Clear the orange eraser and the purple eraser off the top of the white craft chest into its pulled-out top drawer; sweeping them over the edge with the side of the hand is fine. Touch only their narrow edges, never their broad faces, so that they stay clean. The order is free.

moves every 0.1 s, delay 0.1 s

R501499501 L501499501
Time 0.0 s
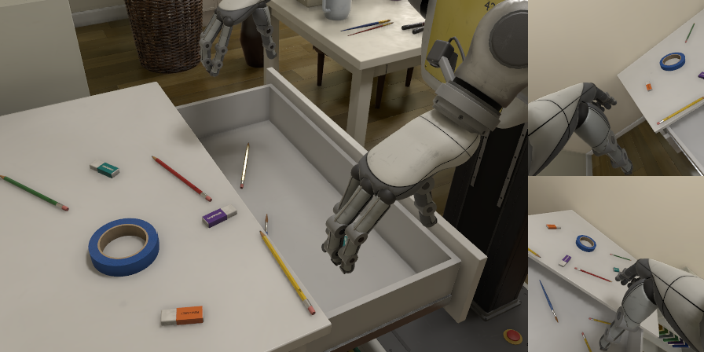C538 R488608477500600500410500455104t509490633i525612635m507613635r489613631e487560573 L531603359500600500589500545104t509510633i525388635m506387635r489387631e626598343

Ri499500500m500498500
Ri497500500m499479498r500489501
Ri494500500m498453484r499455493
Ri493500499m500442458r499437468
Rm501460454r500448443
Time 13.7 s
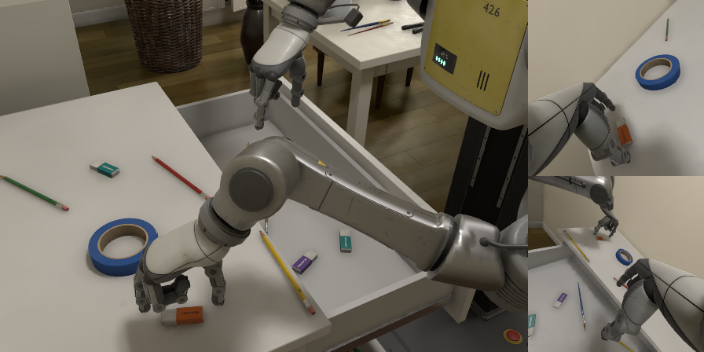C538 R504623457500600500430500428057t510501634i516601636m507547580r489544571e481568552 L470644368500600500598500518056t511498634i516400635m507453581r489456571e579619361

hold
hold
L501499500
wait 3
L501503500
L501507500
L501510500
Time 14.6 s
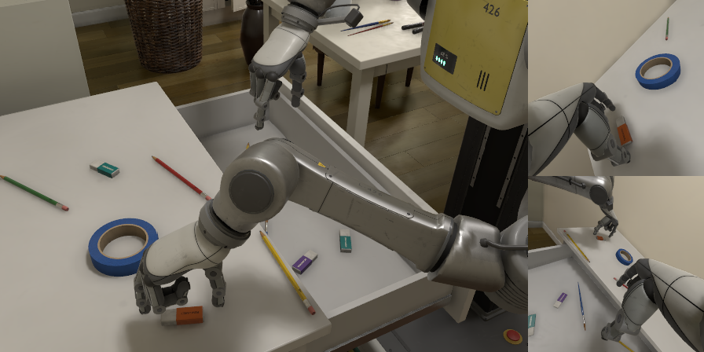C538 R504623457500600500430500428057t510501634i516601636m507547580r489544571e481568552 L470646368500600500598500518056t511498634i516400635m507453581r489456571e580619362

L501511500t500498500i500502500
L501510501t500495500i500504500m500500499
L501507501t501486501i501514501m500500497r500500498
Lt500497500i500503500m500499500r501500500
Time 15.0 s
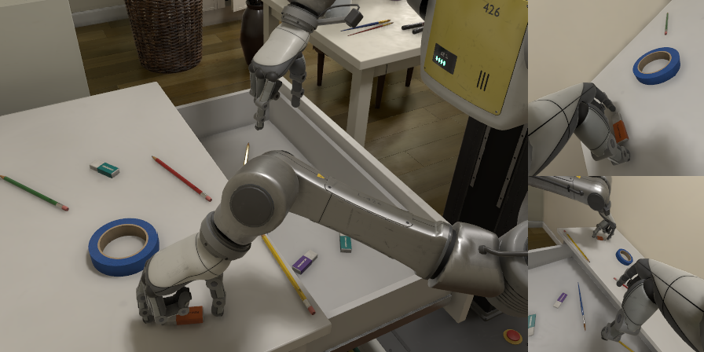C538 R504623457500600500430500428057t510501634i516601636m507547580r489544571e481568552 L470650368500600500598500518045t512491634i516407636m507453579r489456570e580622362

Lt500503500i500498500m500500501r500500501
Lt499506499r500500501
Lt499505500i500495500
Lt500499500i500500499
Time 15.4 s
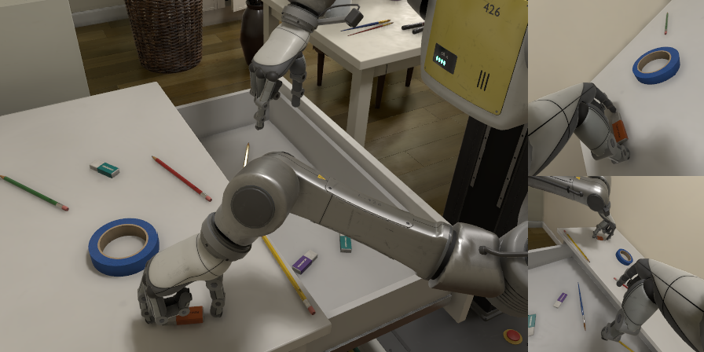C538 R504623457500600500430500428057t510501634i516601636m507547580r489544571e481568552 L470650368499600500598501518052t511496634i516404635m507453580r489456572e580622362

Lt501494500i500505500
Lt502490500i500509500
Lt502488500i500512500
Lt502489500i500511500
Lt500495500i500506500m500500499r500500499
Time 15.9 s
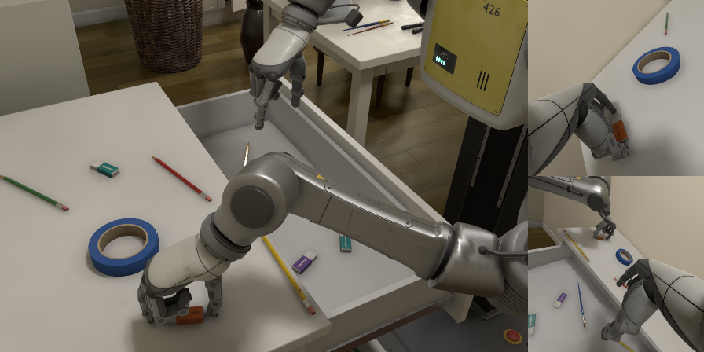C538 R504623457500600500430500428057t510501634i516601636m507547580r489544571e481568552 L470650368500600500598500518038t512487634i516412635m507453580r489456572e580622362

Lt500489499i501510499m500500497r500500497
Lt501485498i502515498m500500496r500500497
Lt501485498r500500497
Lt501485498i502516498m500500497r500500497
